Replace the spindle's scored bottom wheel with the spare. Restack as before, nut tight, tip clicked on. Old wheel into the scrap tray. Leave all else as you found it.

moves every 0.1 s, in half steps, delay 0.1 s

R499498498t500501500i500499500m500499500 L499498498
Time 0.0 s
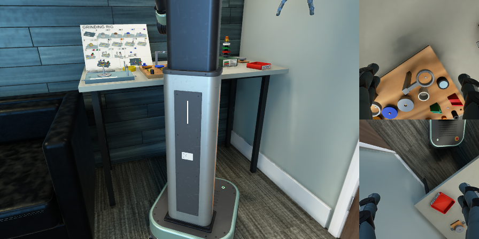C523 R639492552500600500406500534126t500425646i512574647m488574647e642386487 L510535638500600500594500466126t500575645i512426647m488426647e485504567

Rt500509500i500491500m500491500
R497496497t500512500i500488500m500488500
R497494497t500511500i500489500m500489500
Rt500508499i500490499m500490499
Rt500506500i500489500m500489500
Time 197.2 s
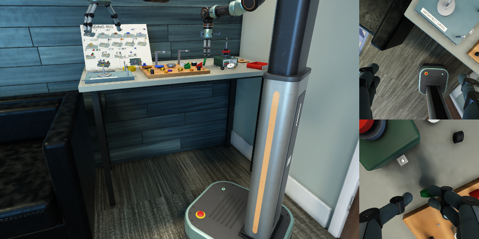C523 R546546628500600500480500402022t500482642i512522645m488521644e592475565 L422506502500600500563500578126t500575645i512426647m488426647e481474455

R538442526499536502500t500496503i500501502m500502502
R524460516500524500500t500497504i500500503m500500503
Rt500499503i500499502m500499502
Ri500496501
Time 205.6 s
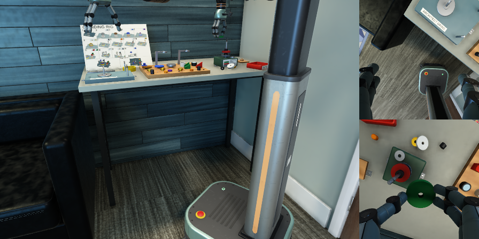C523 R565520635500600500427500432041t500472646i512531647m488530647e617461574 L422506502500600500563500578126t500575645i512426647m488426647e480474455

R551486518500532500500
R555496519500532500500
R542504513500524500500
R524508505500514500500
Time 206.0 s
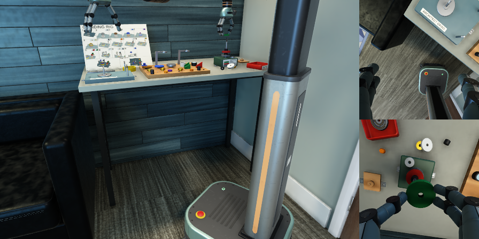C523 R576518640500600500413500451041t500472646i512531647m488530647e625454577 L422506502500600500563500578126t500575645i512426647m488426647e480474455

R506506500500506500500
hold
hold
hold
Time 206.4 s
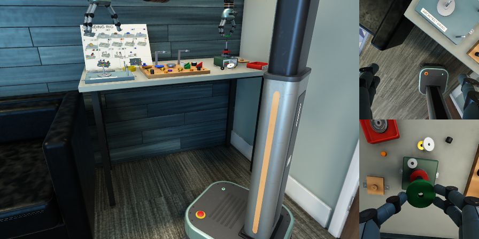C523 R578520640500600500411500455041t500472646i512531647m488530647e626454577 L422506502500600500563500578126t500575645i512426647m488426647e480474455

hold
R503498497
hold
R504502499
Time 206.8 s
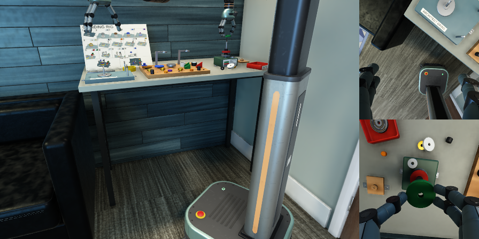C523 R578520640500600500411500454041t500472646i512531647m488530647e626454577 L422506502500600500563500578126t500575645i512426647m488426647e480474455

R504504501
R501506498
R499506496
R501506496
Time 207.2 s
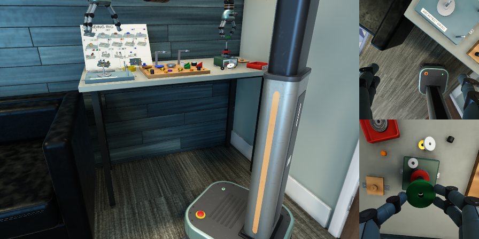C523 R578521641500600500411500454041t500472646i512531647m488530647e625454576 L422506502500600500563500578126t500575645i512426647m488426647e480474455

R502506499
R501506498
R499504496
hold
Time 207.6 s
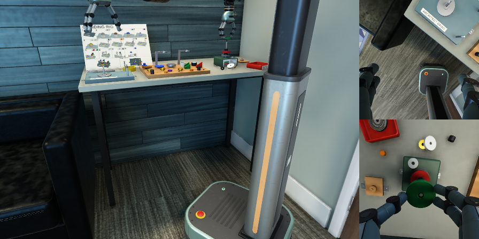C523 R578523641500600500411500454041t500472646i512531647m488530647e624456576 L422506502500600500563500578126t500575645i512426647m488426647e480474455

R501498496
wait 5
R502496494
hold
R501496496
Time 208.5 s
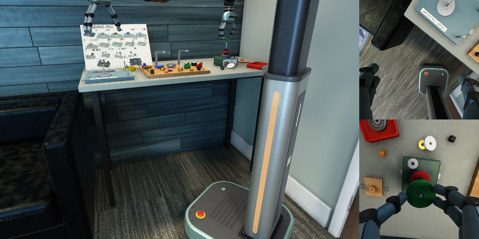C523 R578524641500600500411500454041t500472646i512531647m488530647e624456576 L422506502500600500563500578126t500575645i512426647m488426647e480474455

hold
R499498496
R499510496
R501524496
R501538496
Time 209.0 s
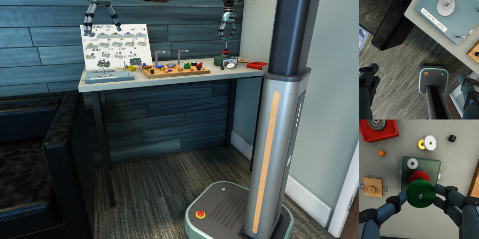C523 R578525641500600500411500454041t500472646i512531647m488530647e624456576 L422506502500600500563500578126t500575645i512426647m488426647e480474455

R501546496
R499540496
R499530496
R501518496
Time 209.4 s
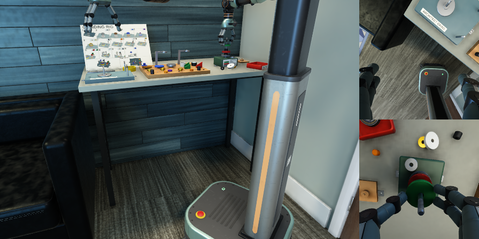C523 R578535641500600500411500454041t500472646i512531647m488530647e620461574 L422506502500600500563500578126t500575645i512426647m488426647e480474455

R501510496
R501508496
R501506496t500510497i500492498m500491498
Rt500503499i500497499m500497499
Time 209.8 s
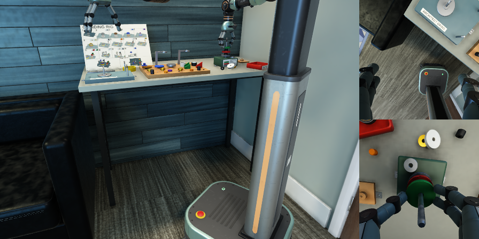C523 R578538641500600500411500454041t500472646i512531647m488530647e618463573 L422506502500600500563500578126t500575645i512426647m488426647e480474455

R501500496t500499500i500501500m500501500
R501498496t500498500i500502500m500502500
Rt500497500i500503500m500503500
Rt500496500i500504500m500504500
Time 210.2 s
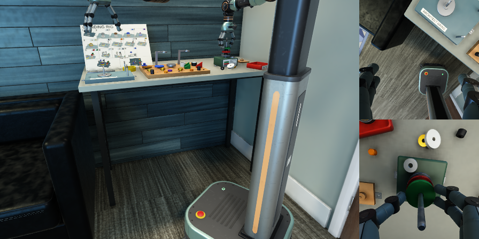C523 R578538641500600500411500454046t500470646i512533646m488532647e617463573 L422506502500600500563500578126t500575645i512426647m488426647e480474455

Rt500490500i500508500m500509500
Rt500492500i500505500m500506500
hold
hold
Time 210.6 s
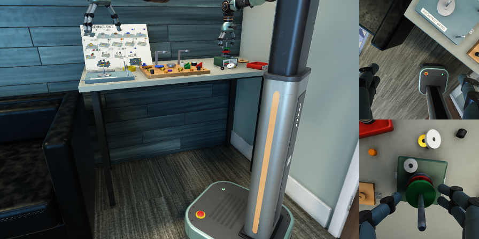C523 R578538641500600500411500454060t500461646i512539646m488539647e617463573 L422506502500600500563500578126t500575645i512426647m488426647e480474455

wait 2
R501484498
R499470496t500504500i500496500m500496500
R503466484502504501500t500512500i500488500m500488500
R508474467500508500500t500512500i500488500m500488500
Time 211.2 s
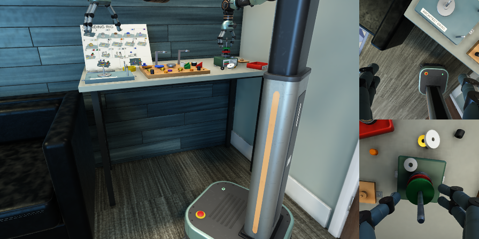C523 R578536641500600500411500454060t500461646i512538646m488538647e619462573 L422506502500600500563500578126t500575645i512426647m488426647e480474455

R509496442500514500500t500511500i500488500m500488500
R509518421500520500500t500504499i500497499m500497499
R497536411500526500500t500503500i500498500m500497500
R484546414499528502500t500504499i500498500m500498500
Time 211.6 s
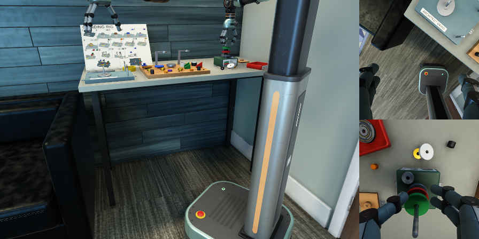C523 R579535630500600501407501463035t500474646i512526646m488526646e630459570 L422506502500600500563500578126t500575645i512426647m488426647e480474455

R470554420499526502500t500508498i500494499m500494499
R459556427500526500500t500501500i500499500m500499500
R454556430500526500500t500505499i500496499m500496499
R458554433500524500500t500497501i500501501m500501501
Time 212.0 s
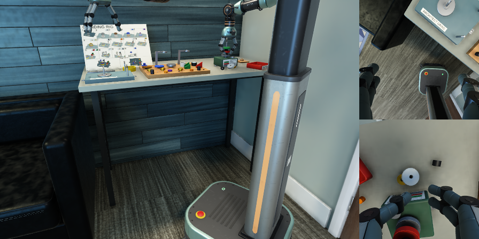C523 R574546613500600501402500483026t500479644i512523646m488522646e630467560 L422506502500600500563500578126t500575645i512426647m488426647e480474455

R467544444500520500500t500497501
R479528460500514500500
R490514478
R498504493500502500500
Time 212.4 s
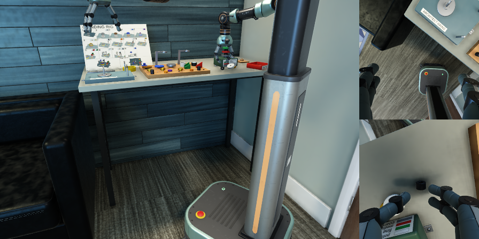C523 R566556602500600500400500498030t500476645i512523647m488523647e623477550 L422506502500600500563500578126t500575645i512426647m488426647e480474455

hold
hold
hold
hold
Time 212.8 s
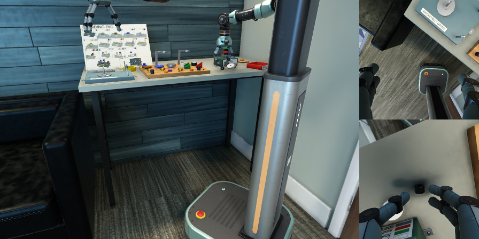C523 R566557601500600500400500499030t500476645i512523647m488523647e623477549 L422506502500600500563500578126t500575645i512426647m488426647e480474455

R501510498
R501522498
R501526498
R502524499500500500500
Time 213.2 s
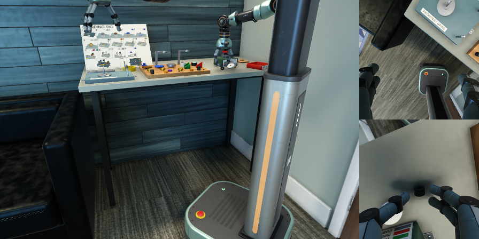C523 R566560601500600500400500499030t500476645i512523647m488523647e621478548 L422506502500600500563500578126t500575645i512426647m488426647e480474455

R501518498
R501512498
R501508498
R501506498
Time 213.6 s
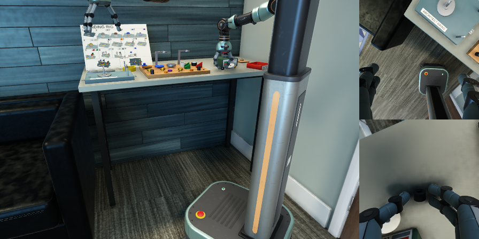C523 R566564601500600500400500499030t500476645i512523647m488523647e619480547 L422506502500600500563500578126t500575645i512426647m488426647e480474455

R501504498
hold
hold
Rt500504500i500496500m500495500
Rt500505500i500495500
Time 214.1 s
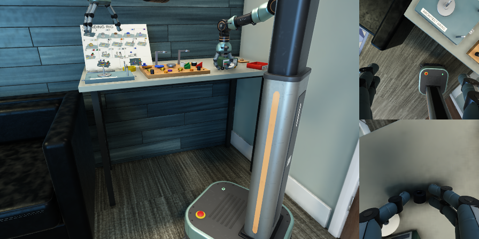C523 R566565601500600500400500499030t500476645i512523647m488523647e618480547 L422506502500600500563500578126t500575645i512426647m488426647e480474455

Rt500505500i500495500m500494500
Rt500505500i500495500m500494500
Rt500505500i500495500m500494500
Rt500505500i500495500m500494500
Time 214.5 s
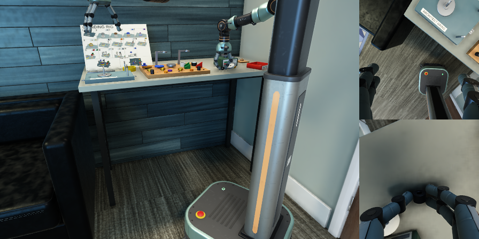C523 R566565601500600500400500499019t500482645i512518647m488517647e618480547 L422506502500600500563500578126t500575645i512426647m488426647e480474455

Rt500499500i500495500m500499499
Rt500502500i500499500m500497499
Rt500506498i500497499m500495498
Rt500510497i500496498m500492498
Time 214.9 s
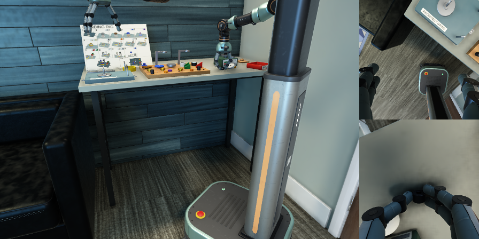C523 R566565601500600500400500499016t500482646i512514647m488516647e618480547 L422506502500600500563500578126t500575645i512426647m488426647e480474455

Ri500495498
hold
hold
Rm500491497
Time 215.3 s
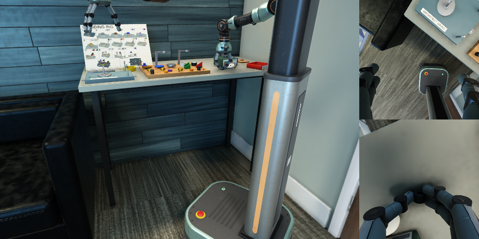C523 R566565601500600500400500499013t500484646i512513646m488516648e618480547 L422506502500600500563500578126t500575645i512426647m488426647e480474455

Rt500507497i500499499
R502500501
hold
hold
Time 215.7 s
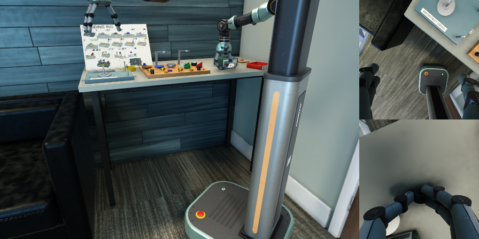C523 R566565601500600500400500499012t500485645i512512645m488516648e618480547 L422506502500600500563500578126t500575645i512426647m488426647e480474455

Rt500508497m500489496
Ri500498500
R501496498t500510496i500497499m500488495
R498486499499502502500
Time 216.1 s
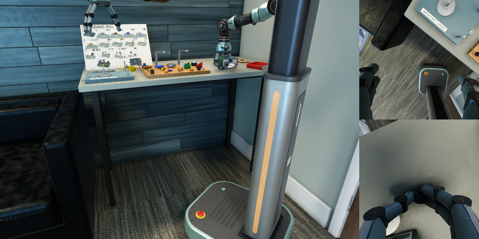C523 R566565601500600500400500499012t500485645i512512646m488516648e618480547 L422506502500600500563500578126t500575645i512426647m488426647e480474455

R497478503496502505500i500497499
R494478505489506515500
R492486506482512524500
R493490508479514529500
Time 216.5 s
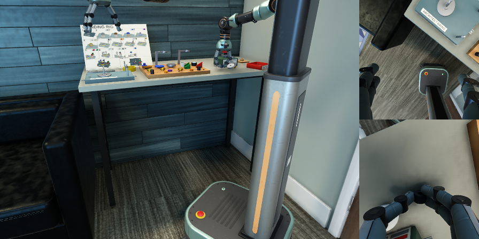C523 R565562602493600495400493502011t500485645i512511645m488516647e621478550 L422506502500600500563500578126t500575645i512426647m488426647e480474455

R491490510479516529500
R490492512481516530500
R489494509481518528500
R489496509481520528500i500498500m500487495
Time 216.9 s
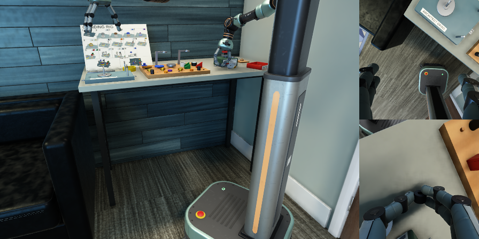C523 R562561605471594482405473516011t500485645i512511645m488516647e623474556 L422506502500600500563500578126t500575645i512426647m488426647e480474455

R489496507483522528500
R489498507484522526500
R489500507484524526500
R488498507484524524500
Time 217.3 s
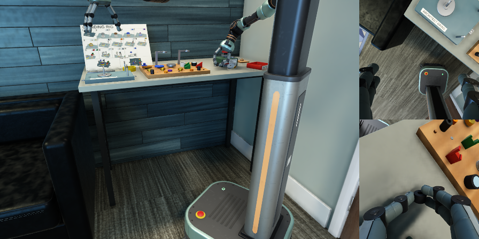C523 R559560607449583477416459536011t500485645i512511646m488516647e622472559 L422506502500600500563500578126t500575645i512426647m488426647e480474455

R488498507485526523500
R488498507485528523500
R490500505485528523500
R488498505485528521500
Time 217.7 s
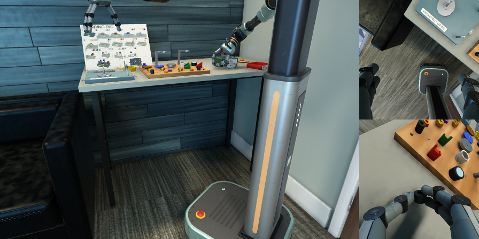C523 R556560609432570480433451556011t500485645i512511646m488516647e620473559 L422506502500600500563500578126t500575645i512426647m488426647e480474455

R488498505486528519500
R488498505486530519500
R488500505487532517500
R488500505487532517500
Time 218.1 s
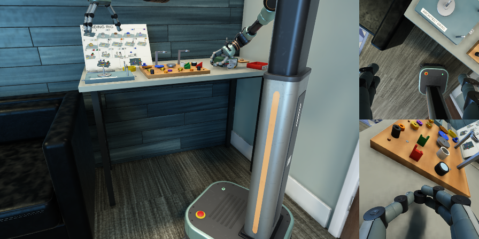C523 R553560611419558489455450574011t500485645i512511646m488516647e617475558 L422506502500600500563500578126t500575645i512426647m488426647e480474455

R488498505485532516500
R488498505485532514500
R488498505486534512500
R488498505486534512500
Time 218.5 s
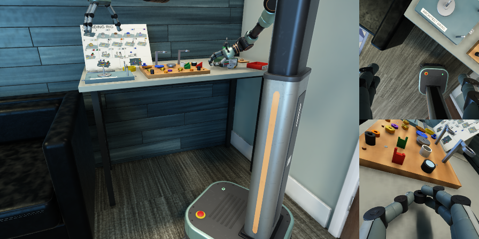C523 R550560613412548504479455587011t500485645i512511646m488516647e616477555 L422506502500600500563500578126t500575645i512426647m488426647e480474455

R487498502486534512500
R487498502486534511500
R486498504486534511500
R486500504485534508500
